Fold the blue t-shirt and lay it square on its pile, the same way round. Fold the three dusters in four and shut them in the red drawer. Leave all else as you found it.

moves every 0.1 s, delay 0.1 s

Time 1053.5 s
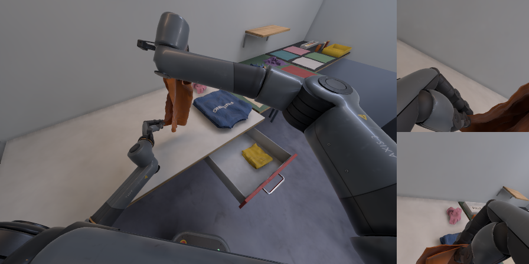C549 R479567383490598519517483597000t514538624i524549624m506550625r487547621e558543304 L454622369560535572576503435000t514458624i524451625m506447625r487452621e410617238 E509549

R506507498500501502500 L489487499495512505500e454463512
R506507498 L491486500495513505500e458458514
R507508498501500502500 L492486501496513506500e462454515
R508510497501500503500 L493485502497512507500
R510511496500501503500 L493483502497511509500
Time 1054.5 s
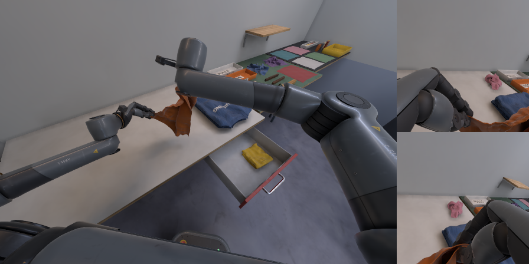C549 R488578378480596520522484596000t514538624i524548624m506550625r487547621e572550302 L444606370571560537540508409000t514458624i524451625m506447625r487452621e375567253 E509549

R513515491500501503500 L498475504498511509500
R511513492500501503500 L499478503498510508500
R509511493500501503500 L499480503499509508500
R509510494500502503500 L498481503499507508500
R509512493500502503500 L499479503500507508500
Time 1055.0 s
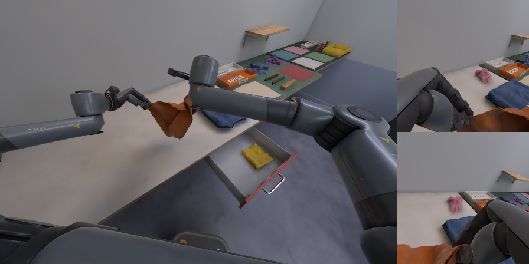C549 R493585374474594521525485596000t514538624i524548624m506550625r487547621e581557299 L442594371566572522521510403000t514457624i524451625m506447625r487452621e377537260 E509549

R510513493500502504500 L504476502502508509500
R510514492500501505500 L509475502503509510500
R510515492500501505500e514509491 L512473504503509511500
R509515493500502504500 L515472505502509511500
R509513494500502504500 L516473506503509510500
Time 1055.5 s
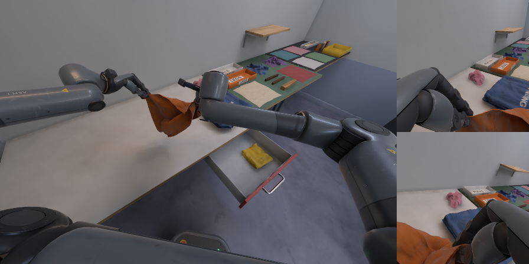C549 R499593370467592522529487595000t514538624i524548624m506550625r487547621e589564294 L445580374554582516503517402000t514457623i524451625m506447625r487452621e378533263 E509549

R508512494500502505500 L517474507503509510500
R507510495500502505500 L518473507503508510500
R505509496500501505500 L520474506504506509500
R504507498500501505500 L522476505505505507500
R504506498501501505500 L525478503505505507500
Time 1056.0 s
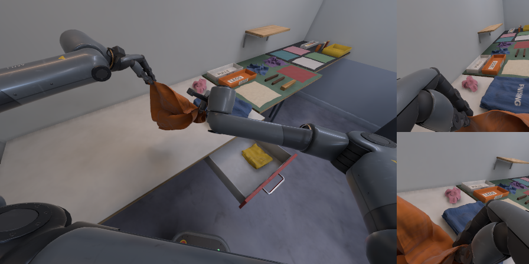C549 R502599367460589523533490594000t514537624i524548624m506550625r487547621e594569289 L454566378541590515486522404000t514457623i524451625m506447625r487452621e380540274 E509549

R503505498501500504500 L525480502505505506500
L516488501503503504500
hold
hold
R499500500
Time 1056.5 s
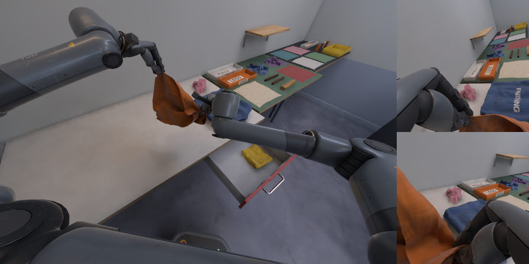C549 R503601367456586524533491594000t514537624i524548624m506550625r487547621e595571288 L462560379535592517478526406000t514457623i524451625m506447625r487452621e382543280 E509549

hold
hold
hold
hold
hold
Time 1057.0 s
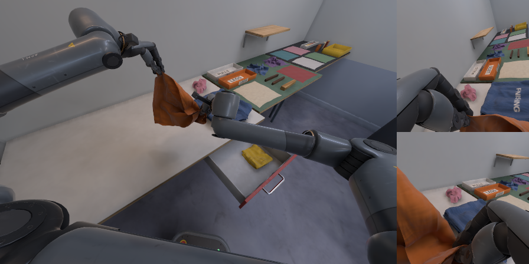C549 R503601367456586524533491594000t514537624i524548624m506550625r487547621e595571288 L462560379535592517479526406000t514457623i524450625m506447625r487452621e382543280 E509549

hold
hold
hold
hold
hold
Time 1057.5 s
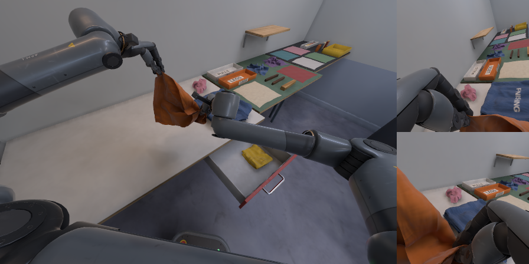C549 R503601367456586524533491594000t514537624i524548624m506550625r487547621e596571288 L462560379535592517479526406000t514457623i524450625m506447625r487452621e382543280 E509549

hold
hold
hold
hold
R500498500499501500500t507533483i499483491m500490494r500503500
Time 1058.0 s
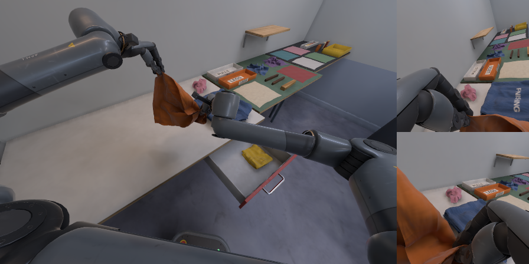C549 R503601367456586524533491594000t514537624i524548624m506550625r487547621e596571288 L462560379535592517479526406000t514457623i524450625m506447625r487452621e382543280 E509549

R500497500t504511495i500501499m500505499r499511501
R500497500499500500500t502488499i502519501m500517499r498520501
R501498499498500499500t502480500i502523501m500520500r498521500
R502498499t502477501i502520499m500515499r499513499
R502499499499500499500t501488501i501512500m500511500r499509499
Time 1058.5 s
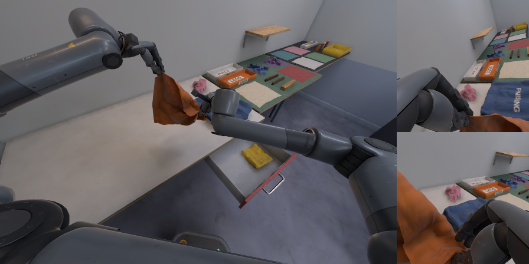C549 R503600367457587522534493594027t517525623i525568625m506568625r486569622e595570288 L462560379535592517479526406000t514457623i524450625m506447625r487452621e383543280 E509549

R502499499498500499500t500497500m500506500
R502500498499500500500i500502500
R505502496502500506500
R509504493504501512500e518512482
R513507490505502515500
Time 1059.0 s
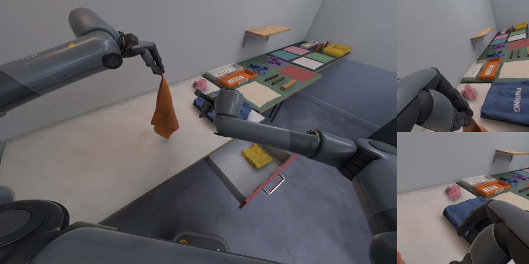C549 R505600365452585523535494594041t517518623i526575624m506575624r485575621e597571287 L462560379535592517479526406000t514457623i524450625m506447625r487452621e383543279 E509549

R514509488505502515500
R513511488505501515500
R510512489505502514500
R507513490505502514500 L500500500
R505513491505502514500
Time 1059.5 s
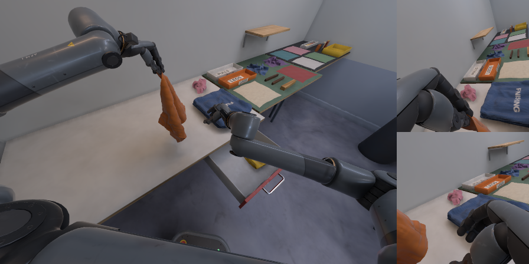C549 R510604360433567532539496592041t517518623i526575624m506576624r485575621e607581272 L462560379535592517479526406000t514457623i524450625m506447625r487452621e382543280 E509549

R503515492504503513500e500526474
R502516492504503513500e495528474
R500517493505503513500e491532472
R499516494505503513500
R499511496
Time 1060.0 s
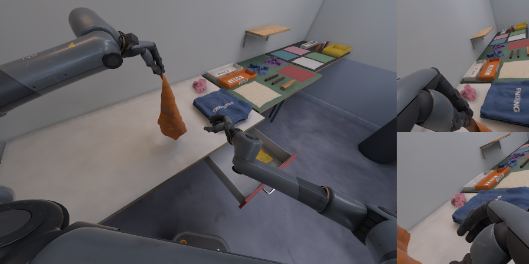C549 R511612356419543541545499589041t517518623i526575624m506576624r485575621e604600254 L462560379535592517479526406000t514457623i524450625m506447625r487452621e383543280 E509549

hold
R500500500500500501500
hold
hold
hold
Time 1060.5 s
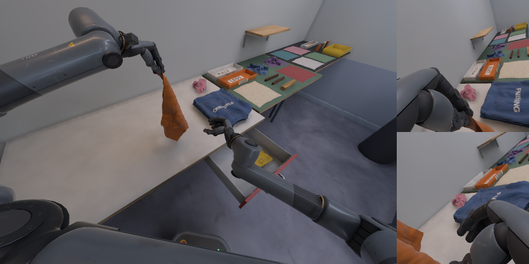C549 R511613355419541541545500589041t517518623i526575624m506576624r485575621e603602253 L462560379535592517479526406000t514457623i524450625m506447625r487452621e383543280 E509549

hold
hold
hold
hold
hold
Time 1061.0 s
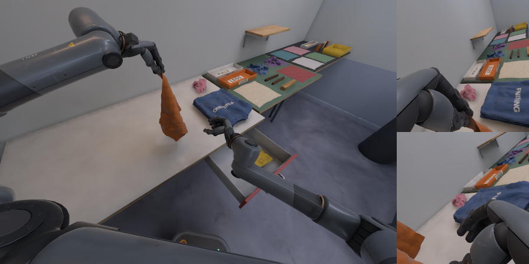C549 R511613355419541541545500589041t517518623i526575624m506576624r485575621e603602253 L462560379535592517479526406000t514457623i524450625m506447625r487452621e383543280 E509549

hold
hold
hold
hold
hold
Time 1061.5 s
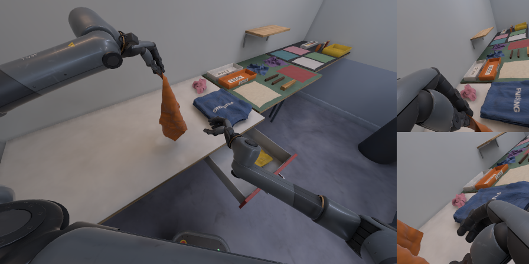C549 R511613355419541541545500589041t517518623i526575624m506576624r485575621e603602253 L462560379535592517479526406000t514457623i524450625m506447625r487452621e383543280 E509549

hold
hold
hold
hold
hold
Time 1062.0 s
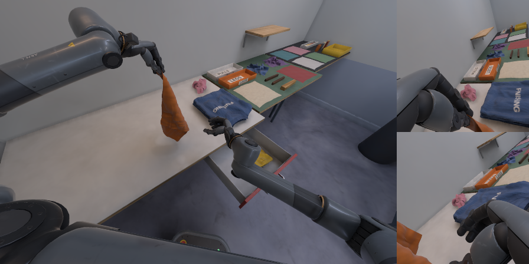C549 R511613355419541541545500589041t517518623i526575624m506576624r485575621e603602253 L462560379535592517479526406000t514457623i524450625m506447625r487452621e383543280 E509549

hold
hold
hold
hold
hold
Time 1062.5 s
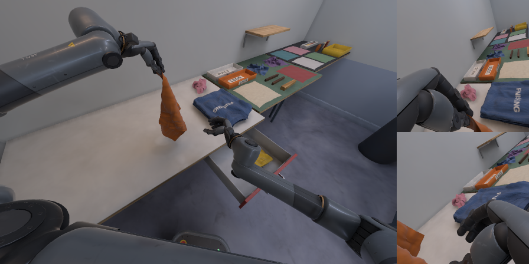C549 R511613355419541541545500589041t517518623i526575624m506576624r485575621e603602253 L462560379535592517479526406000t514457623i524450625m506447625r487452621e383543280 E509549

hold
hold
hold
hold
hold
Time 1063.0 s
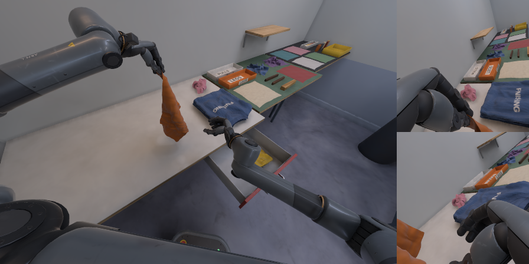C549 R511613355419541541545500589041t517518623i526575624m506576624r485575621e603602253 L462560379535592517479526406000t514457623i524450625m506447625r487452621e383543280 E509549

hold
hold
hold
hold
hold
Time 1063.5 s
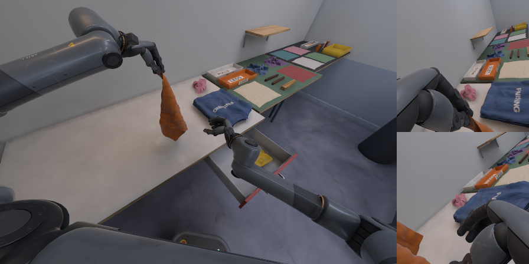C549 R511613355419541541545500589041t517518623i526575624m506576624r485575621e603602253 L462560379535592517479526406000t514457623i524450625m506447625r487452621e383543280 E509549

hold
hold
hold
hold
L500499501501495504500
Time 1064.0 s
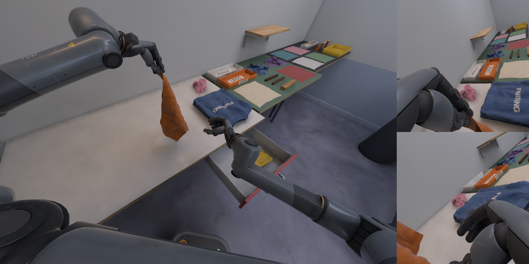C549 R511613355419541541545500589041t517518623i526575624m506576624r485575621e603602253 L462560379535592517479526406000t514457623i524450625m506447625r487452621e383543280 E509549

L499497501502491508500
L500496502502489510500
L500497502502488511500
L500497502503488510500
L500497502503489510500
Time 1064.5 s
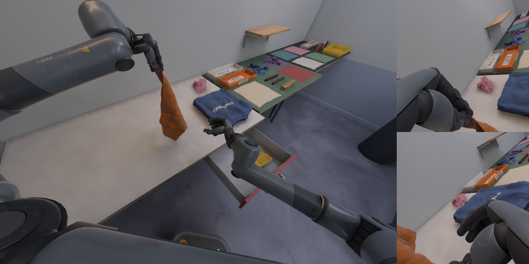C549 R511613355419541541545500589041t517518623i526575624m506576624r485575621e603602253 L461558380515596526493527404000t514456623i524450625m506447625r487452621e386544286 E509549

L500497502502489510500
L500497502502489510500
L500498503502489511500
L500498503502488511500
L500499502501488509500
